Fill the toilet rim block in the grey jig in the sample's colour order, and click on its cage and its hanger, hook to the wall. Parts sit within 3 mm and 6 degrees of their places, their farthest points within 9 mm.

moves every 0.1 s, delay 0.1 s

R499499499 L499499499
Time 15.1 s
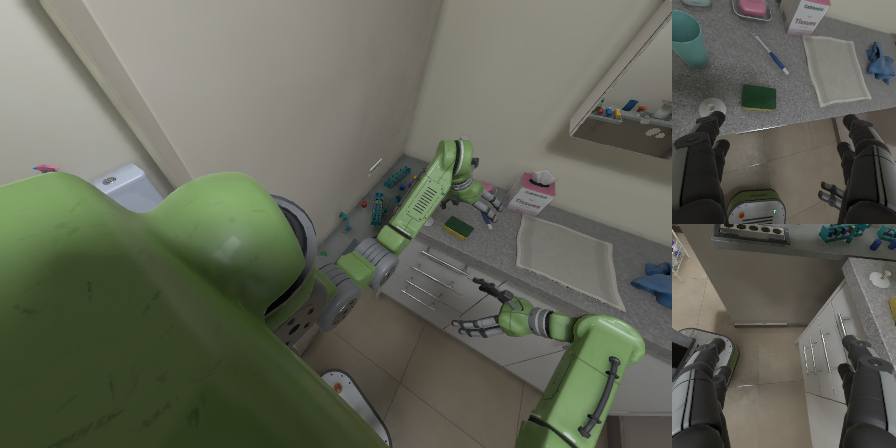C550 R595660308457575551561484577126t518426647i518574647m482574647r482426647e565617224 L603626372558580515564466431126t518574647i518426647m482426647r482574647e521620319 E551550

R506499497499503498500t500506500i500494500m500494500r500506500 L495500497
R517498495496506495500t500512500i500489500m500489500r500511500 L489501495
R531496491494512491500t500511500i500489500m500489500r500511500 L480503493
R542493488492517488500t500509499i500490499m500490499r500511499 L472504491
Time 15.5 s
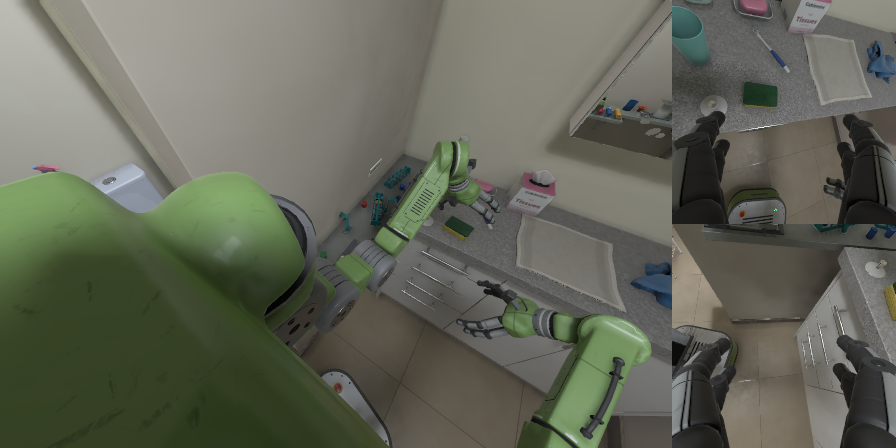C550 R598660308461577550564484575120t518432647i518568647m482568647r482432647e565616223 L601626371558580515564466431126t518574647i518426647m482426647r482574647e519621318 E551550

R547493484491521487500t500506500i500489500m500489500r500511500 L467505490
R549490482492522488500t500505500i500489500m500489500r500511500 L466504489
R547490480493524489500t500506500i500488500m500488500r500512500 L467505489
R545489479494525489500t500507500i500489500m500489500r500511500 L467506489
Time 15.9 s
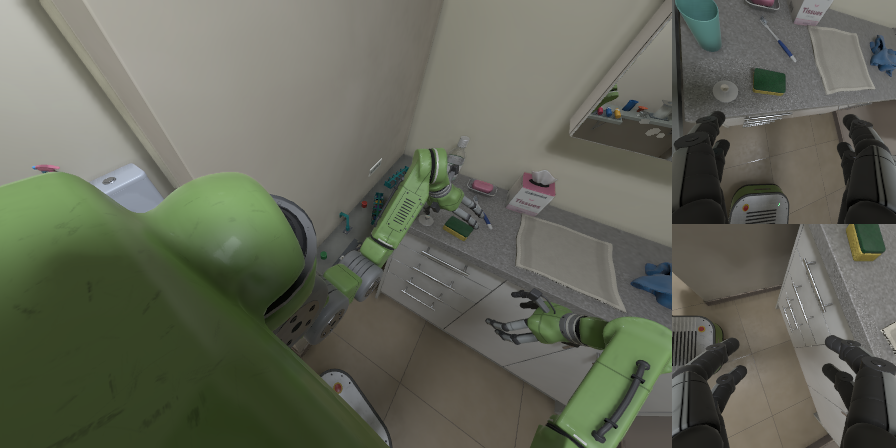C550 R620657301490588547581479555094t518443647i518553647m482553647r482448647e567615223 L587628367559580515564466431126t518574647i518426647m482426647r482574647e512627314 E551550

R542489477495525490500t500508500i500489500m500489500r500511500 L467506490
R540487476497525491500t500508500i500488500m500488500r500512500 L467506489
R537488475498526492500t500508500i500489500m500489500r500511500 L467505489
R534488475499527492500t500509500i500495500m500495500r500505500 L467506489
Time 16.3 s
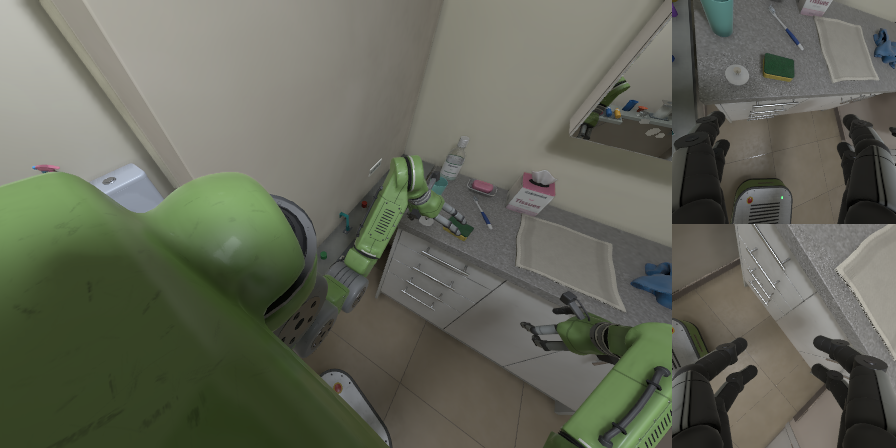C550 R638653292517590541592471526070t518453647i518539647m482539647r482461647e567614221 L574631363559580515564466431126t518574647i518426647m482426647r482574647e503633309 E551550

R531489474500527493500t500509500i500496500m500496500r500504500 L466505490
R528489474502526493500t500510500 L467506490
R526489473504526494500t500503500i500491499m500491499r500509499 L467506489
R523491473505526494500t500512498i500479495m500479495r500521495 L467506489
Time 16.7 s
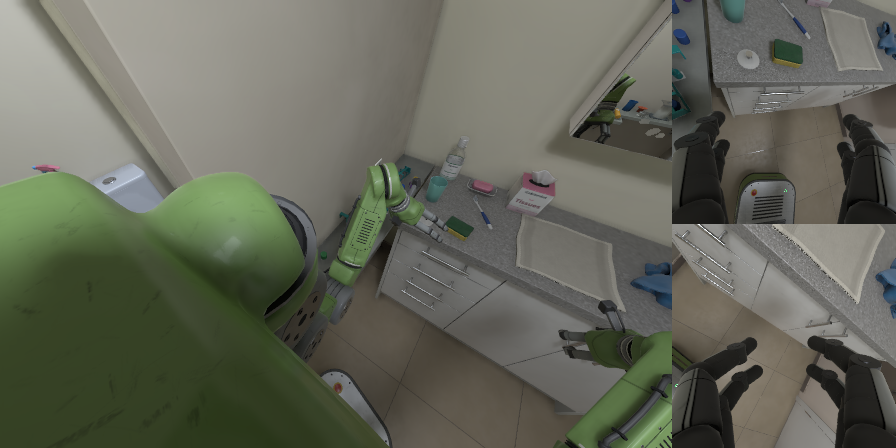C550 R651648282539587531592462491054t518464647i518534647m482534647r482466647e567615219 L560633359559580515564466431126t518574647i518426647m482426647r482574647e495637304 E551550

R521491474505526494500t500502500i500497500m500497500r500502500 L467505490
R518492474506525495500t500501500i500506501m500506501r500494501 L467506490
R516492474508525495500r500488502 L467506490
R514494474509525495500 L467506489
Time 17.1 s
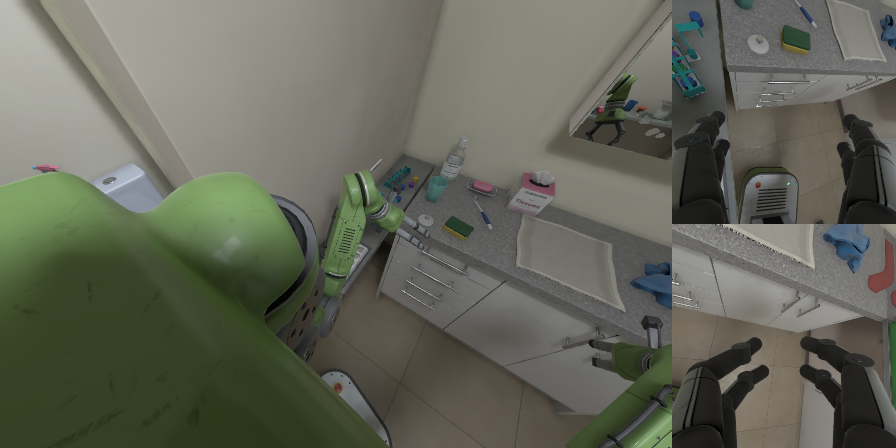C550 R660645272553582523582459460042t518468646i518526646m482526646r482474646e565616217 L549635356559580515564466431126t518574647i518426647m482426647r482574647e488639297 E551550

R512495476510525495500 L471505490
R510497477511524495500 L477504492
R508498477512523496500e495508495 L486502495
R507499477512523496500e495508495 L494501498
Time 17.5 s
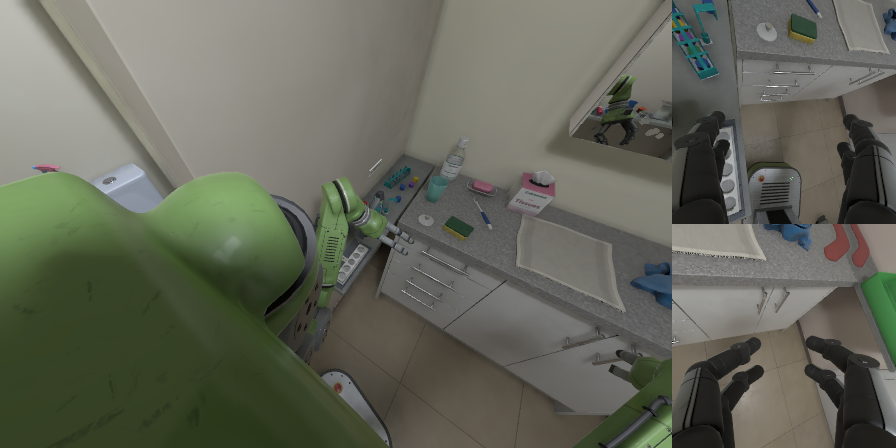C550 R666643262564576514560462429050t518467646i518532647m482532647r482467646e563618214 L537638352559580515564466431126t518574647i518426647m482426647r482574647e482641290 E551550

R506499479513523496500e495506496
R505500481514522496500e495504496
R503501482514522497500e495504496
R502501483515522497500e496504497
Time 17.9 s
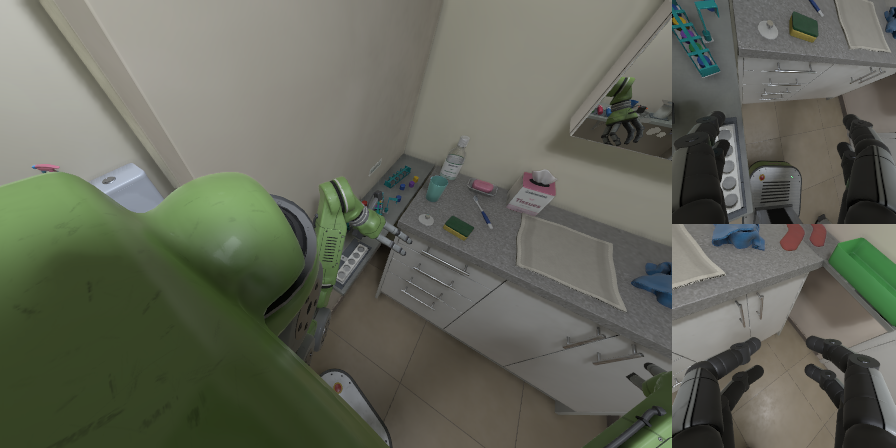C550 R669642253571570505528478407050t518467646i518533647m482533647r482467646e560620212 L536637352558580515564466431126t518574647i518426647m482426647r482574647e482640290 E551550

R502501485515521497500
R502501487514519497500
R501500492510513498500
R500500496
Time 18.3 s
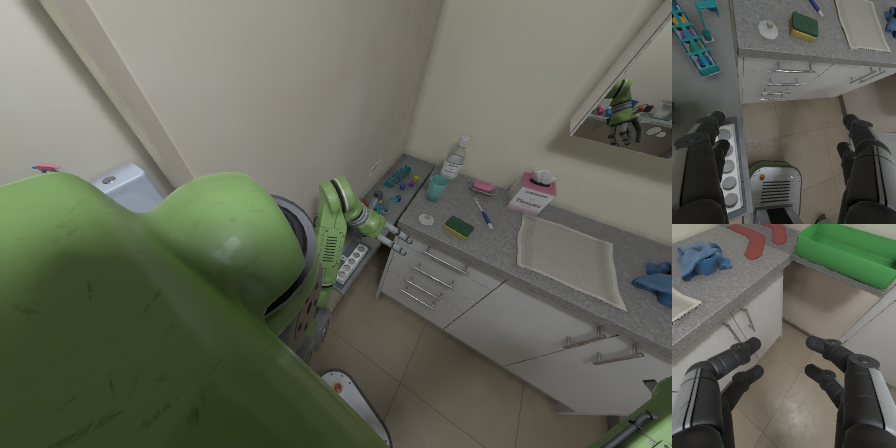C550 R670642248574567499503495400050t518467646i518533647m482533647r482467646e559621211 L536637352558580515564466431126t518574647i518426647m482426647r482574647e482640290 E551550

R500499499501502500500
hold
hold
hold
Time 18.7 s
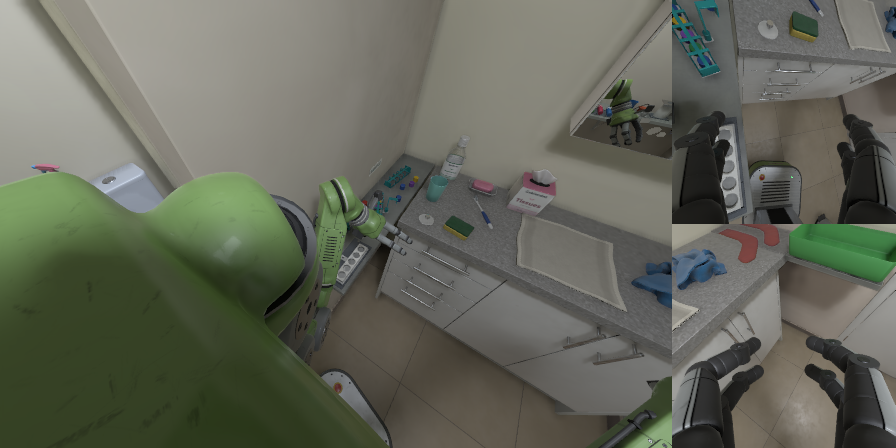C550 R670642247574567497497499400050t518467646i518533647m482533647r482467646e559621211 L536637352558580515564466431126t518574647i518426647m482426647r482574647e482640290 E551550

R499499499
hold
R498499498 L499499498
hold
L498499499
R499499499
hold
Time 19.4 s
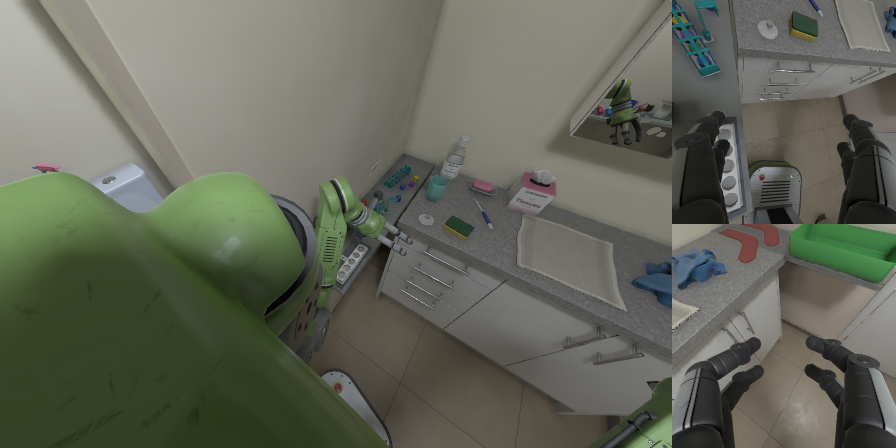C550 R670642246574567497497499400050t518467646i518533647m482533647r482467646e559621211 L536637352558580515564466431126t518574647i518426647m482426647r482574647e482640290 E551550

hold
B501498504
L500499499 B502495510
B503491517
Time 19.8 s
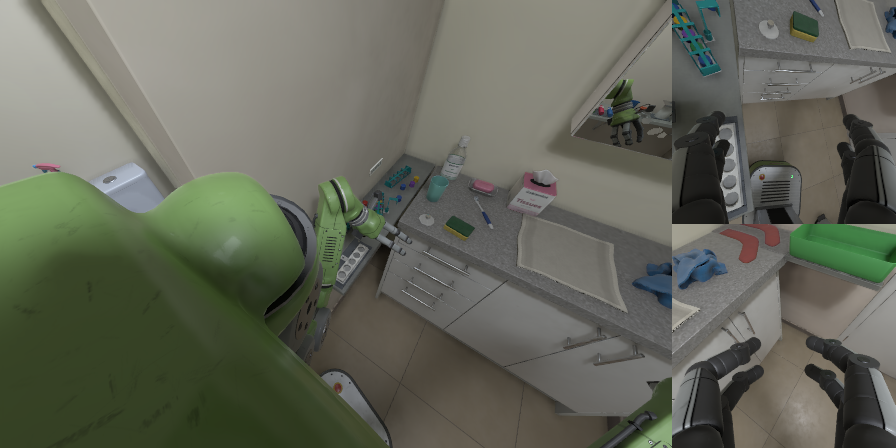C550 R670642246574567497497499400050t518467646i518533647m482533647r482467646e559621211 L535637352558580515564466431126t518574647i518426647m482426647r482574647e482640290 E551550

B504487523
B506483530
B507479537
B508476543
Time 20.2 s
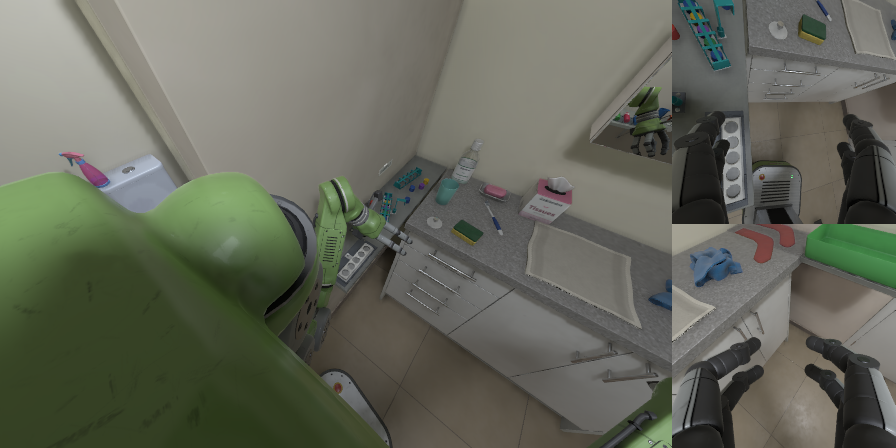C550 R670642246574567497497499400050t518467646i518533647m482533647r482467646e560621211 L536637352558580515564466431126t518574647i518426647m482426647r482574647e483640289 E551550

B509473549
B511470554
B513467560
B514465565
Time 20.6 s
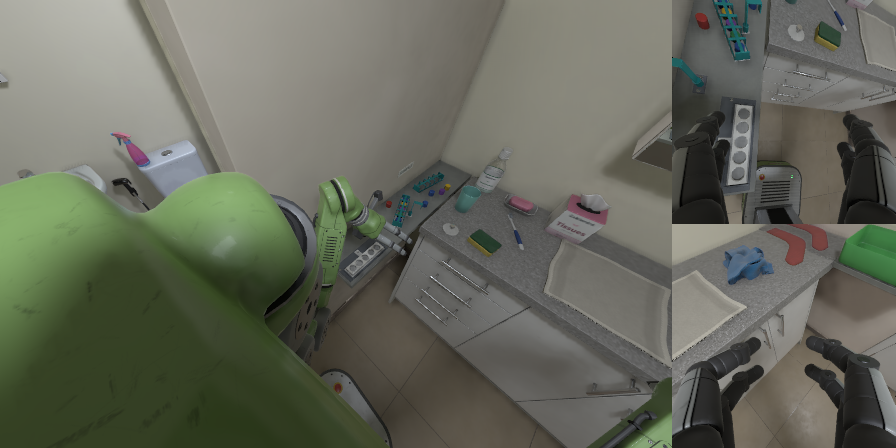C550 R670642246574567497497499400050t518467646i518533647m482533647r482467646e558621210 L536637352558580515564466431126t518574647i518426647m482426647r482574647e482640291 E551550

B515463570
B515460574
B516458577
B517456580
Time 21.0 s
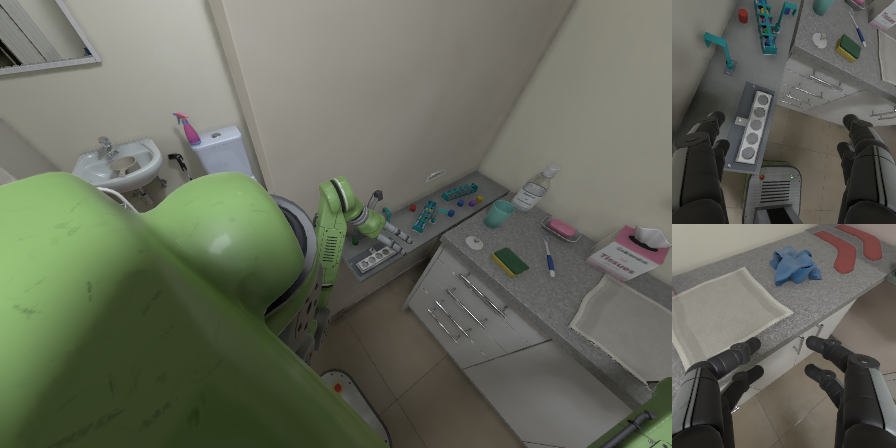C550 R670642246574567497497499400050t518467646i518533647m482533647r482467646e559621211 L536637352558580515564466431126t518574647i518426647m482426647r482574647e482640290 E551550

B518455584
B519453587
B519453588
B520452589
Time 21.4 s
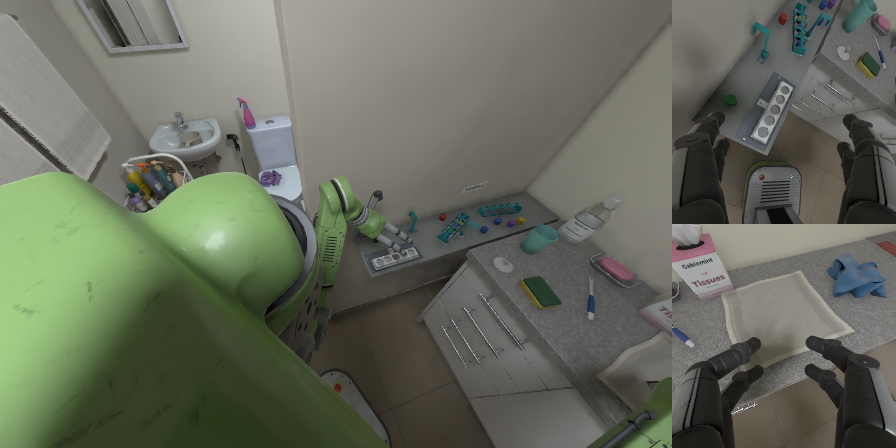C550 R670642247574567497497499400050t518467646i518533647m482533647r482467646e557621211 L536637352558580515564466431126t518574647i518426647m482426647r482574647e482640292 E551550

B520452590
B520451590
B519451590
B519452589
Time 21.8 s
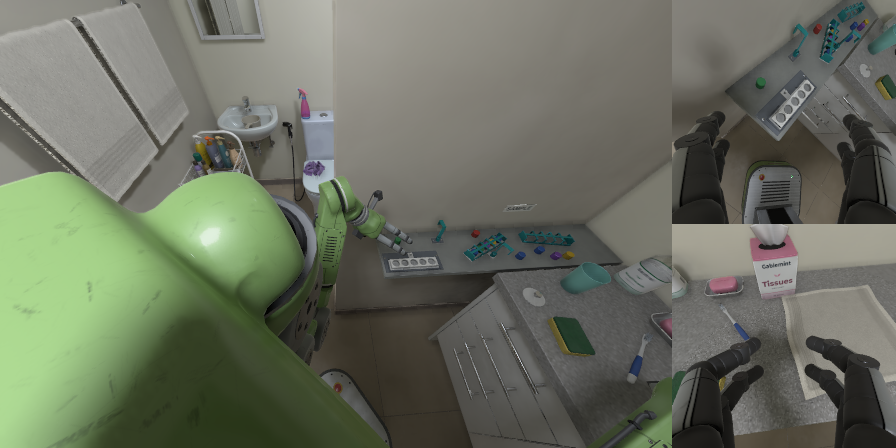C550 R670642246574567497497499400050t518467646i518533647m482533647r482467646e557621211 L536637352558580515564466431126t518574647i518426647m482426647r482574647e482640292 E551550

B519453588
B519454586
B518455583
B517456580
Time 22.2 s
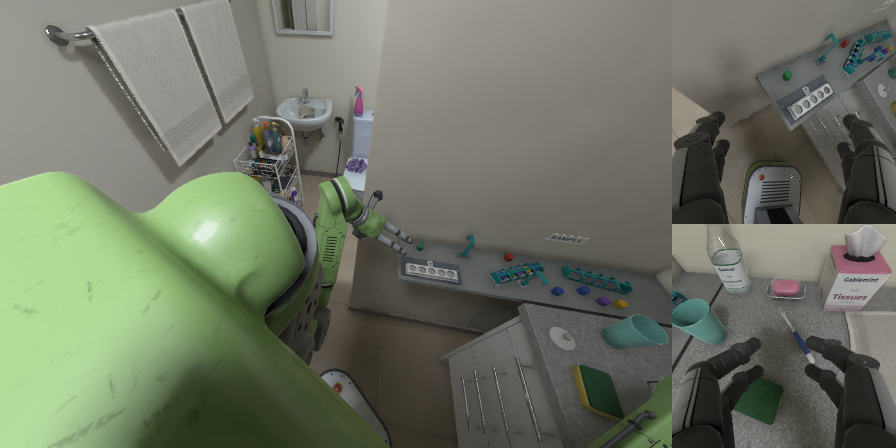C550 R670642247574567497497499400050t518467646i518533647m482533647r482467646e557621211 L536637352558580515564466431126t518574647i518426647m482426647r482574647e482640292 E551550

B516458577
B515460574
B514463569
B513465564
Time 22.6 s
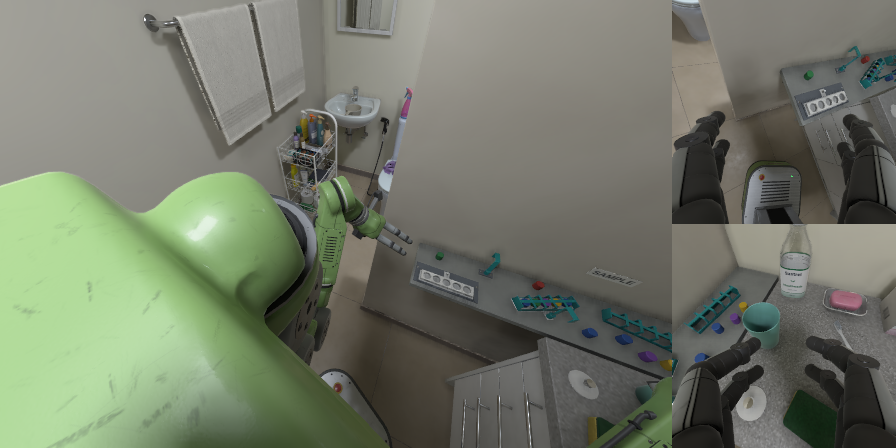C550 R670642247574567497497499400050t518467646i518533647m482533647r482467646e557621211 L536637352558580515564466431126t518574647i518426647m482426647r482574647e482640292 E551550

B513468559
B511471554
B510474548
B508477542
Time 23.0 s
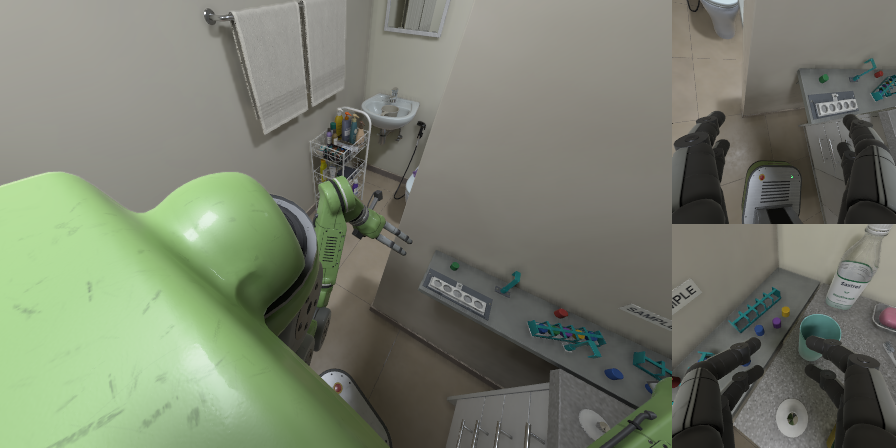C550 R670642246574567497497499400050t518467646i518533647m482533647r482467646e557621211 L536637352558580515564466431126t518574647i518426647m482426647r482574647e482640291 E551550

B507480536
B505484530
B504488522
B503491515
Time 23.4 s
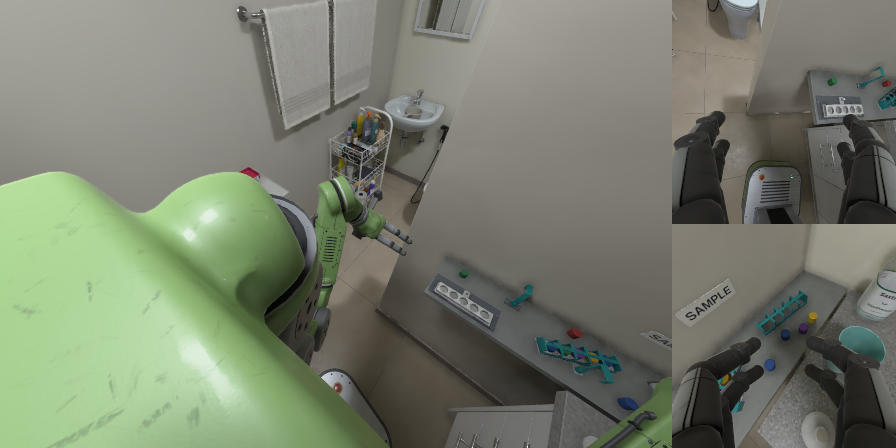C550 R670642246574567497497499400050t518467646i518533647m482533647r482467646e558621211 L535637352558580515564466431126t518574647i518426647m482426647r482574647e481640290 E551550

B502495509
hold
hold
hold
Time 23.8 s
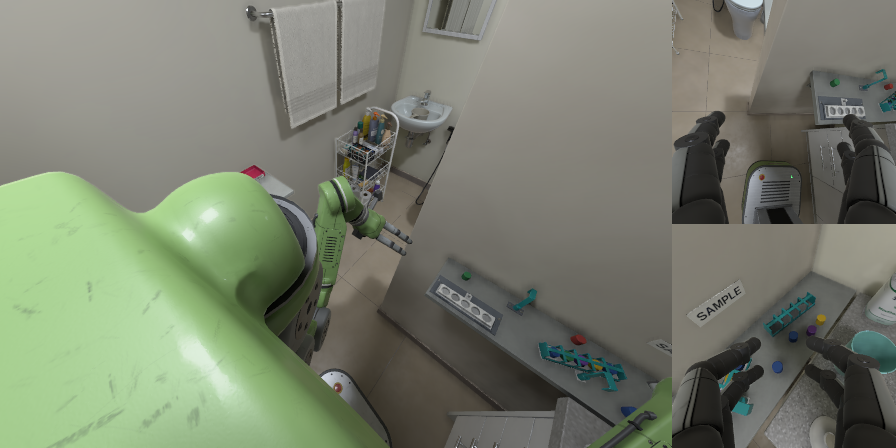C550 R670642246574567497497499400050t518467646i518533647m482533647r482467646e558621211 L535637352558580515564466431126t518574647i518426647m482426647r482574647e481640290 E551550

hold
hold
hold
E494500
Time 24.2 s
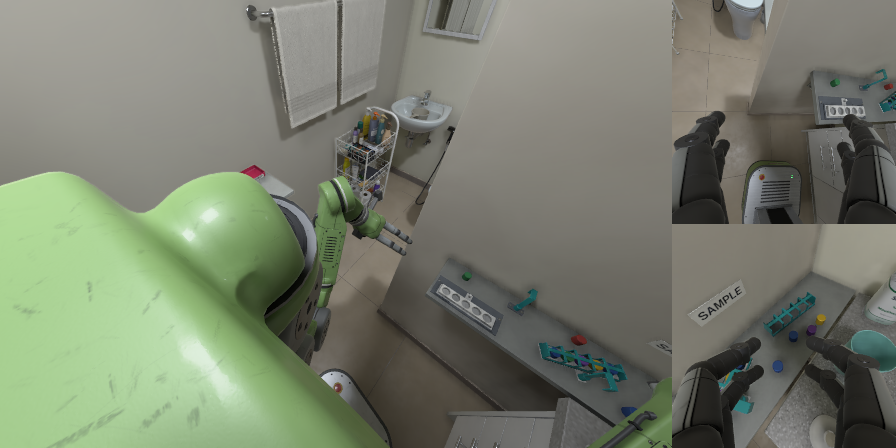C550 R670642246574567497497499400050t518467646i518533647m482533647r482467646e559621211 L536637352558580515564466431126t518574647i518426647m482426647r482574647e482640290 E551550

E475501
E445503
E411504
E381506
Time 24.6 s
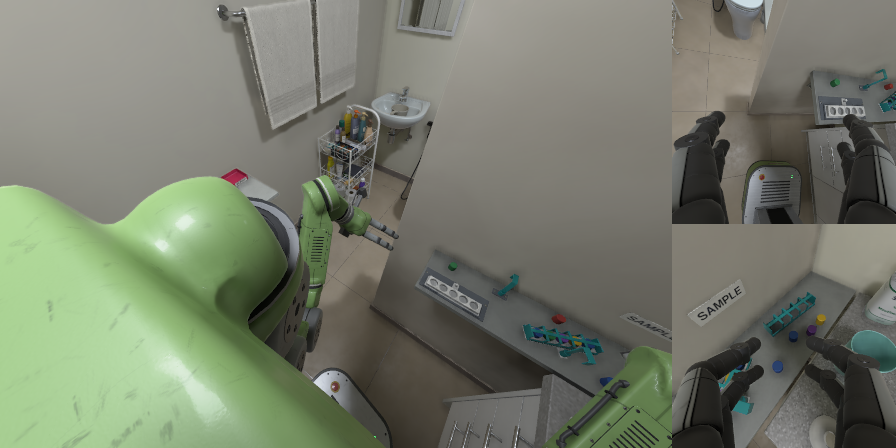C550 R667642267574567506509499400050t518467646i518533647m482533647r482467646e561621218 L521637355556580522572466440126t518574647i518426647m482426647r482574647e475640287 E545550

E359506
E348507
E350507
E364506
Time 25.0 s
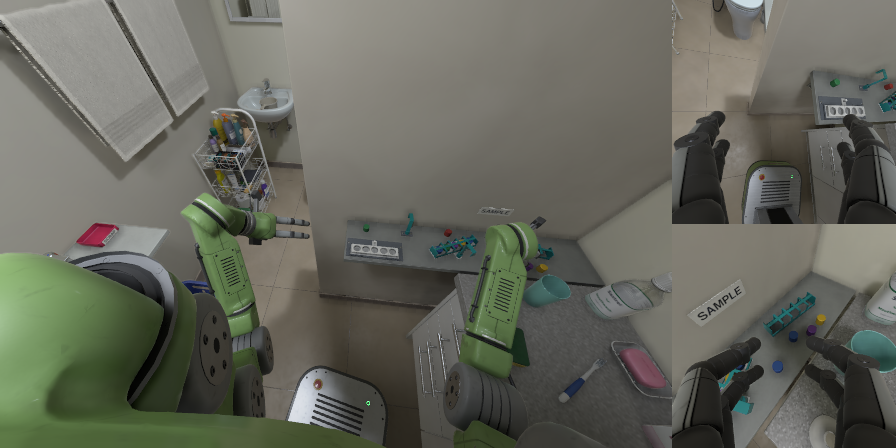C552 R621642352559567545561499421050t518467646i518533647m482533647r482467646e558620254 L450636348536580548593466488126t518574647i518426647m482426647r482574647e448640266 E512552

E389505
E424503
hold
hold
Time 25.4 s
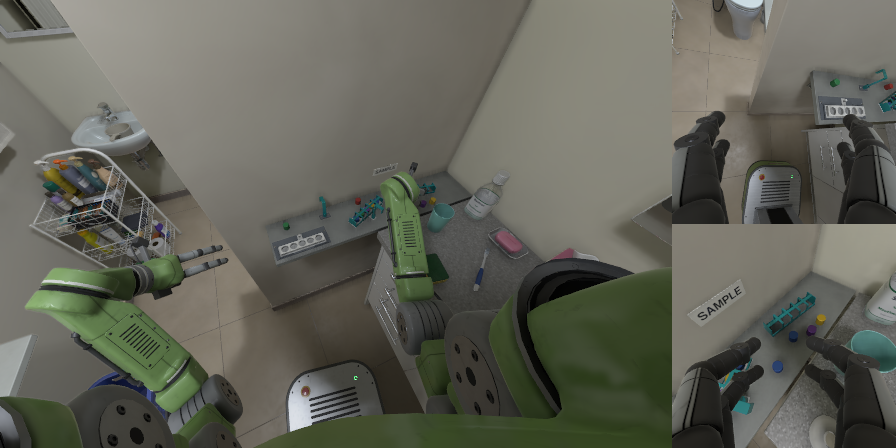C553 R556641393534567566589499455050t518467646i518533647m482533647r482467646e542620277 L405636315511580559589466530126t518574647i518426647m482426647r482574647e438639240 E486553

hold
hold
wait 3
R504503503
R508508509
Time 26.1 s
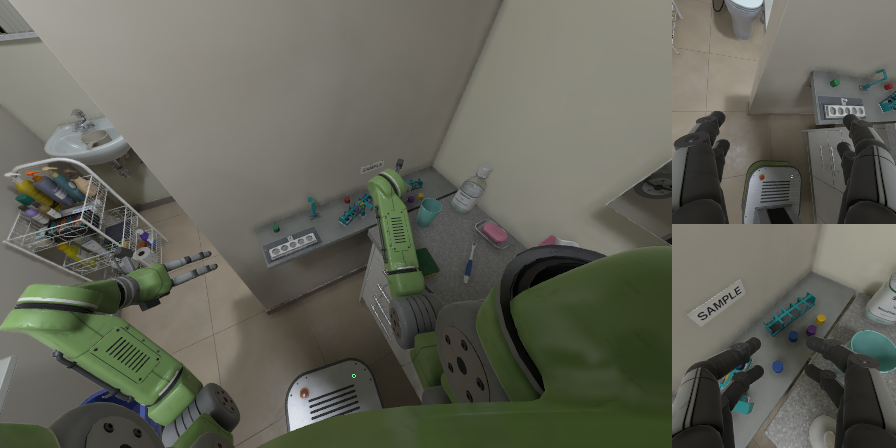C553 R550641395531567567591499459050t518467646i518533647m482533647r482467646e540620279 L401636311509580559588466533126t518574647i518426647m482426647r482574647e438639238 E484553

R515516518
R520522525
R525527531
R526529533500501501500
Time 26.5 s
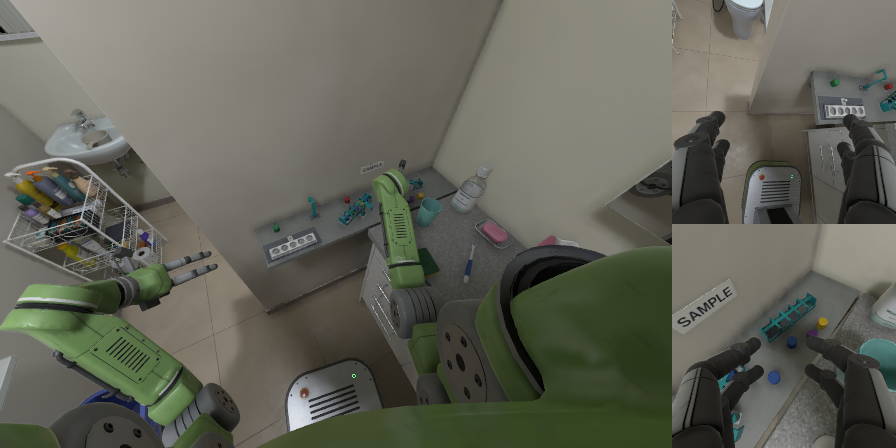C553 R555647402531567567591499459050t518467646i518533647m482533647r482467646e541621285 L401636311509580559588466533126t518574647i518426647m482426647r482574647e438639238 E484553

R525530531
R522529527
R515523517
R507515508
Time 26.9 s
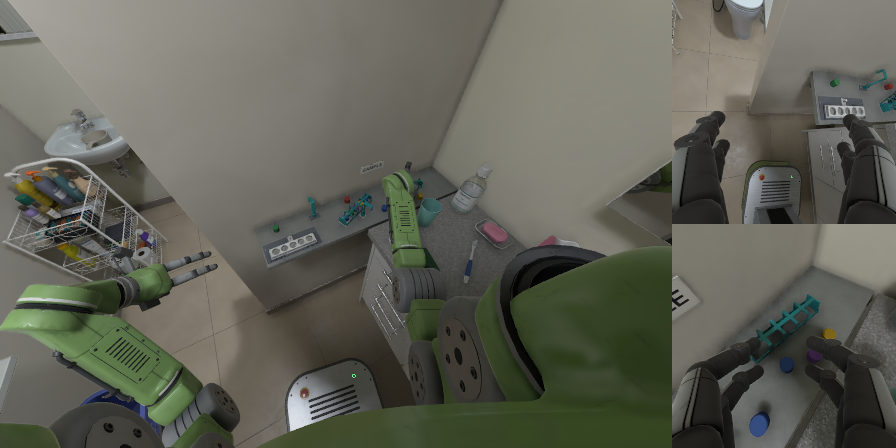C553 R565660415531568566591500458050t518467646i518533647m482533647r482467646e544620296 L401636311509580559588466533126t518574647i518426647m482426647r482574647e438639238 E484553

R502508501
hold
hold
hold
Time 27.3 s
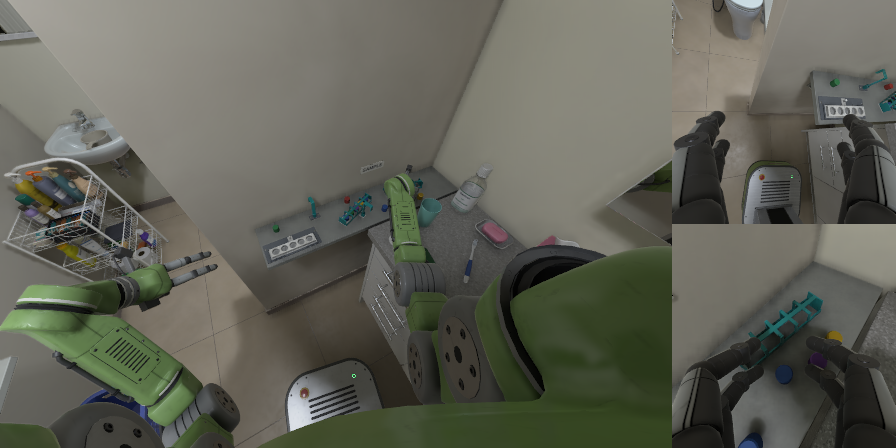C553 R567664417531568567591500458050t518467646i518533647m482533647r482467646e545621298 L401636311509580559588466533126t518574647i518426647m482426647r482574647e438639238 E484553

hold
hold
R500507499t500503500i500497500m500497500r500503500
R499513498t500508500i500492500m500492500r500508500
R499512498t500512500i500488500m500488500r500512500
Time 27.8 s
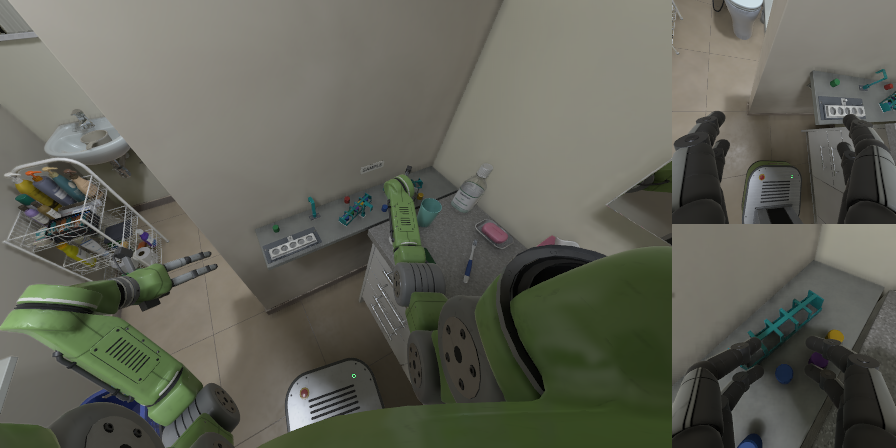C553 R567666417531568567591500458047t518468646i518531647m482531647r482468646e545621298 L401636311509580559588466533126t518574647i518426647m482426647r482574647e438639238 E484553

R500507499t500512500i500488500m500488500r500512500
Rt500502499i500496499m500496499r500503499
R500500499t500511497i500484495m500484495r500516495
Rt500503500i500497500m500497500r500504500
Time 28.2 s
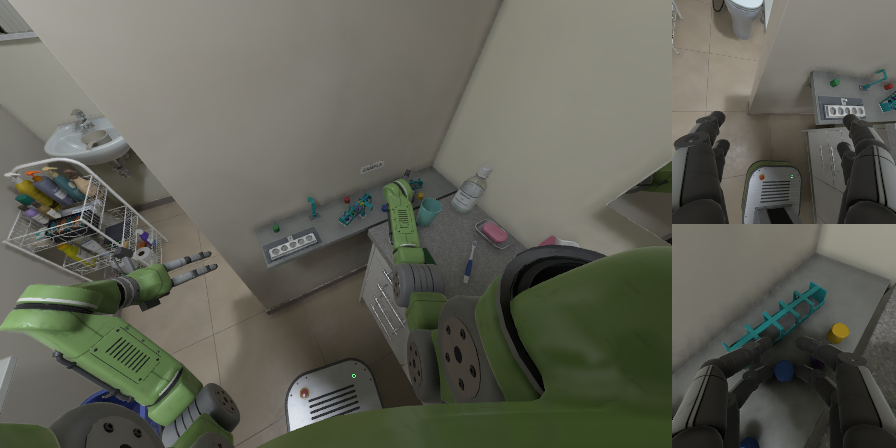C553 R567669417531568567591500458025t518479646i518520646m482520646r482479646e545622298 L401636311509580559588466533126t518574647i518426647m482426647r482574647e438639238 E484553

Rt500506499i500491498m500491498r500509498
Rt500511495i500483492m500478490r500522491
Rt500519490i500472484m500468482r500531483
Rt500512494i500482490m500473486r500526487
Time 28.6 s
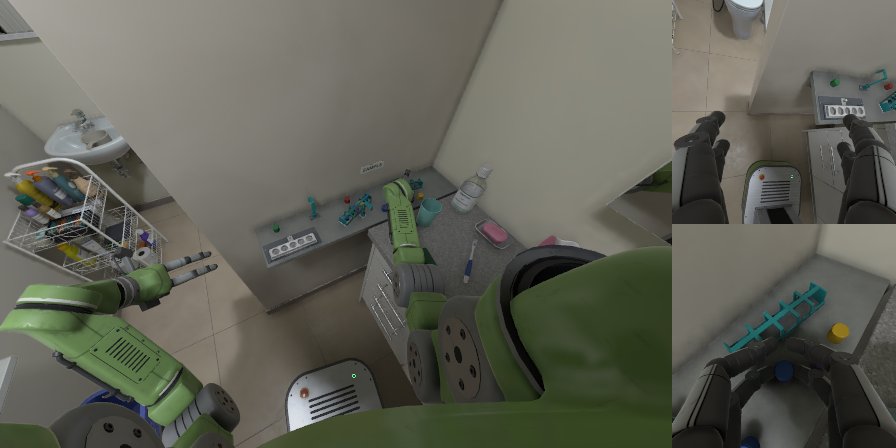C553 R567669417531568567591500458000t518491643i518505641m482517645r482483645e545622298 L401636311509580559588466533126t518574647i518426647m482426647r482574647e438639238 E484553

R500498499t500503498i500495498m500480491r500520491
R500493499t500496502i500505503m500489497r500510497
R500488499t500489504i500515506m500499500r500501500
R500483499i500514505r500501500
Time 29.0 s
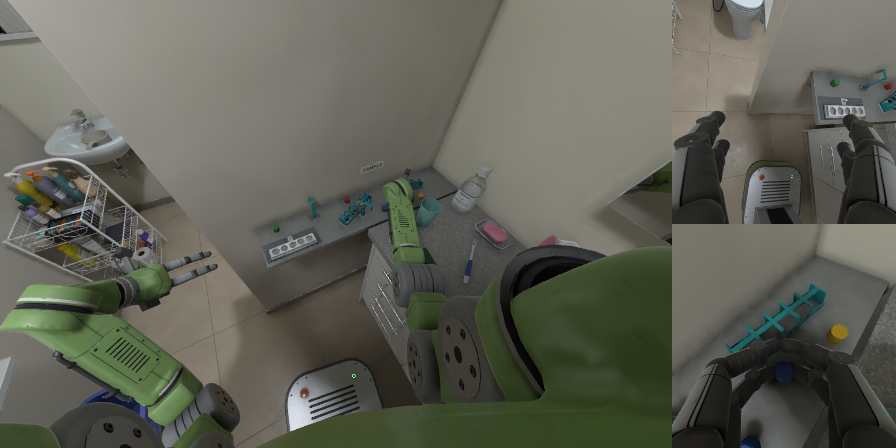C553 R567668417531568567591500458000t518489643i518505641m482517646r482482645e545622298 L401636311509580559588466533126t518574647i518426647m482426647r482574647e438639238 E484553

R500482498t500498500i500504501m500492497r500508497
R500487499t500509496i500489495m500483493r500517493
Rt500518492i500476488m500472486r500528487
Rt500519491i500474485m500467482r500533482
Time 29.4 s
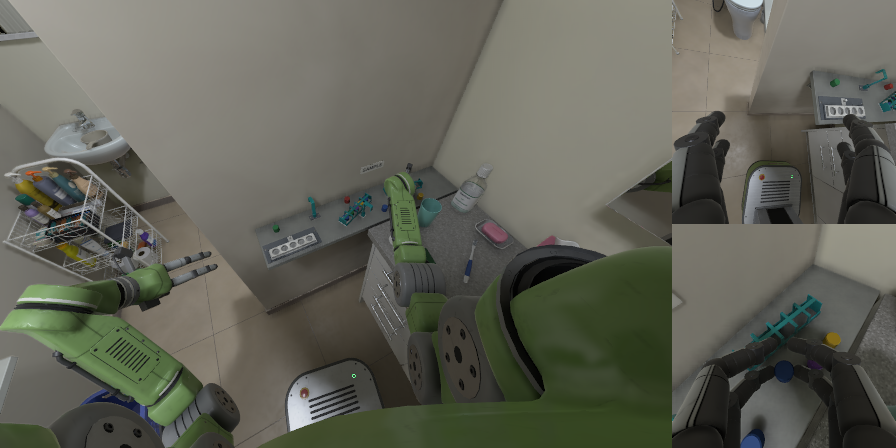C553 R567662417531568567591500458010t518486644i518511643m482517646r482482645e545620298 L401636311509580559588466533126t518574647i518426647m482426647r482574647e438639238 E484553

Rt500511495i500484491m500469484r500531484
R499499498t500504498i500493497m500477489r500523490
R494497497500499500500t500497501i500503502m500486495r500513495
R485494496500496500500t500490503i500512505m500496499r500503499
R470489494500493500500t500489504i500515505m500499500r500501500
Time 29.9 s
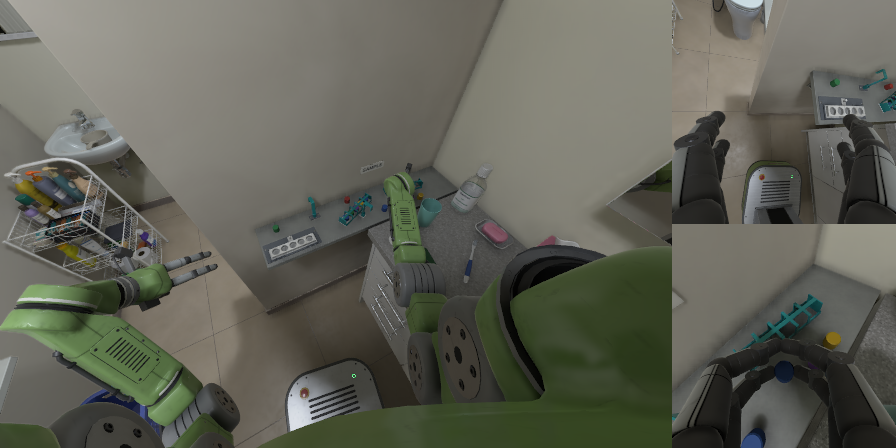C553 R566662417531568567591500458000t518491642i518503640m482517645r482483645e544620297 L401636311509580559588466533126t518574647i518426647m482426647r482574647e438639238 E484553

R458486490500489500500t500494502i500508503m500495499r500504499
R449483489500487500500t500506497i500492496m500484493r500516494
R446484488500486500500t500518492i500476488m500472486r500528487
R445484486500486500500t500521490i500472484m500466481r500534482
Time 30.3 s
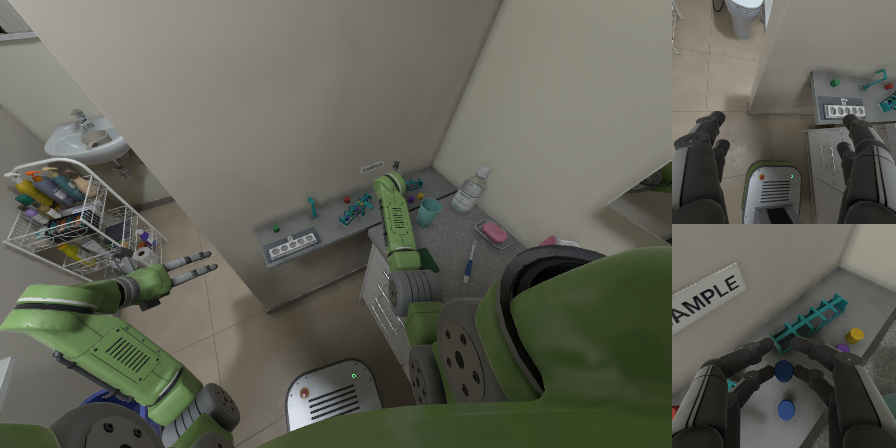C553 R550657414522568570596500471013t518484644i518513644m482517646r482482645e541621292 L401636311509580559588466533126t518574647i518426647m482426647r482574647e438639238 E484553

R446486484500486500500t500514493i500481489m500467482
R446488481500486500500t500506498i500492496m500475488r500525488
R447491479500485501500t500499501i500501501m500484494r500516494
R447492476500485501500t500492503i500511504m500494498r500506498
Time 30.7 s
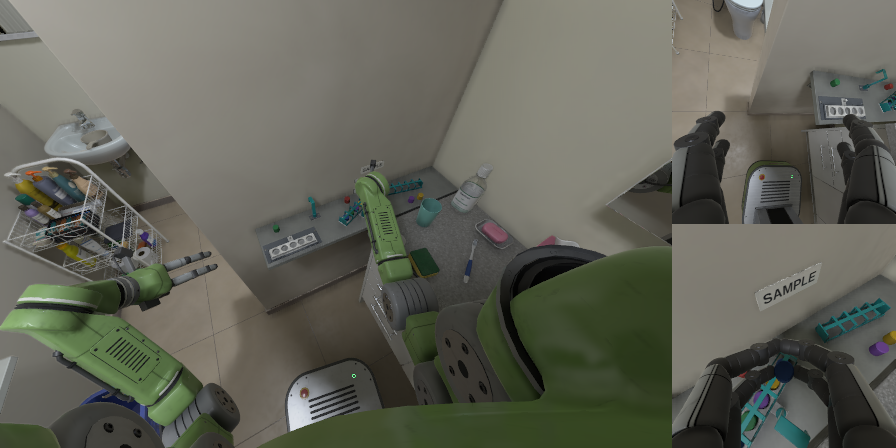C553 R527651408508567573599499490000t518492641i518502639m482516645r482483645e537621287 L401636311509580559588466533126t518574647i518426647m482426647r482574647e438639238 E484553

R449494474500485500500t500489504i500515506m500499500r500501500
R450497471500485500500t500493502i500509504m500495499r500505499
R451499470500486501500t500505498i500494497m500485494r500515494
R452501467500486501500t500516493i500478489m500473487r500527487
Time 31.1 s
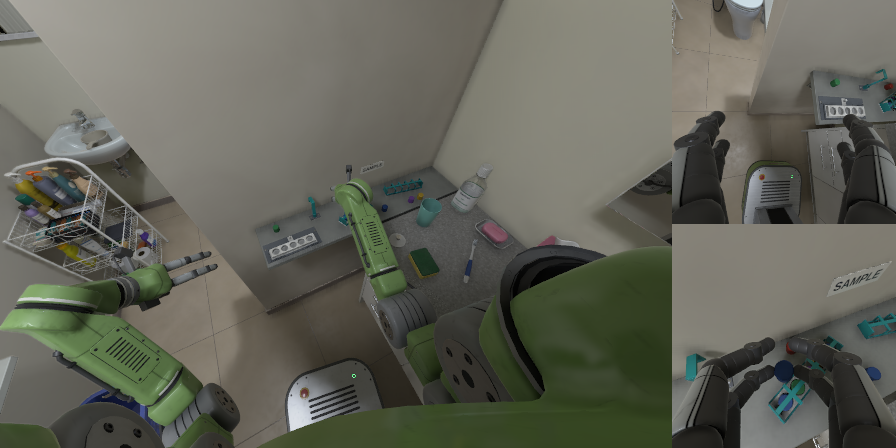C553 R505649397492567574599499511016t518482645i518514645m482518646r482481646e535622280 L402636311509580559588466533126t518574647i518426647m482426647r482574647e438639238 E484553

R453502466500486501500t500520490i500472484m500466481r500534482
R455504465500486500500t500513493i500482489m500468482r500532483
R455505464499486500500t500505498i500493497m500476489r500524489
R455505464499486500500t500498501i500503502m500485494r500514495
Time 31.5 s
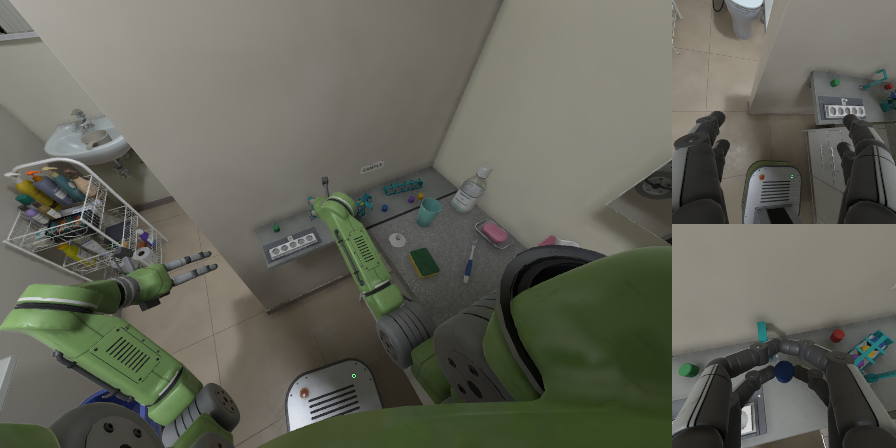C553 R488650386480567571596500527000t518492641i518502639m482516645r482483645e535623273 L402636311509580559588466533126t518574647i518426647m482426647r482574647e438639238 E484553

R455504464500485501500t500491503i500512505m500495499r500505499
R455504464500485501500t500489504i500516506m500499500r500501500
R456505464500486501500t500494502i500509503m500495498r500505498
R456504464500486500500t500506497i500492496m500483493r500516493
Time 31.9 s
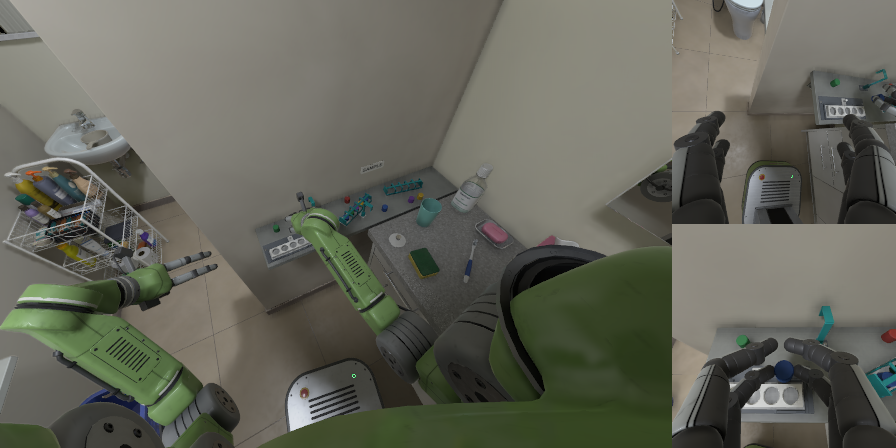C553 R466652369465567565588500548011t518484644i518511643m482518646r482482646e535624268 L401636311509580559588466533126t518574647i518426647m482426647r482574647e438639238 E484553

R457506465500486500500t500518492i500476488m500471486r500528486
R463512470499486500500t500521490i500472484m500466481r500533482
R472519477499487501500t500514493i500481489r500533482
R483521486499490501500t500506497i500492496m500475487r500526488
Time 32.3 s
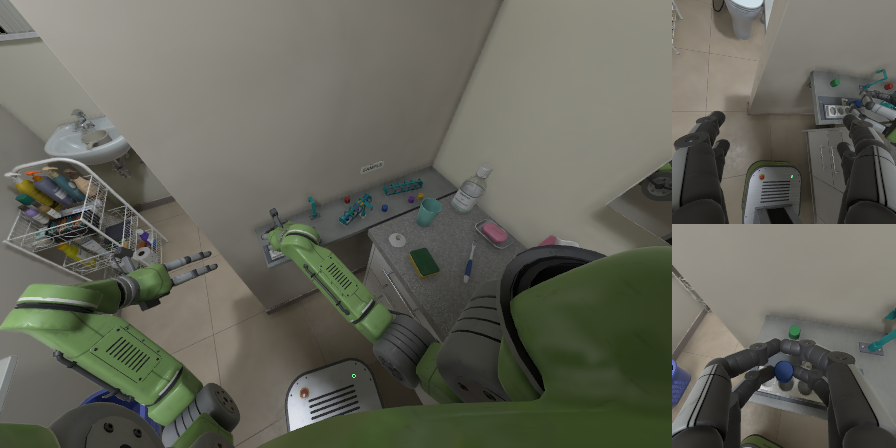C553 R448655355453568557577499564000t518492641i518502639m482516645r482483645e533624267 L402636311509580559588466533126t518574647i518426647m482426647r482574647e438639238 E484553

R494518494500493501500t500499501i500501501m500484494r500516494
R499510498t500492503i500510505m500494498r500507498
R501504499500498500500t500488504i500516506m500499500r500501500
Rt500493502i500509503m500495498r500505498
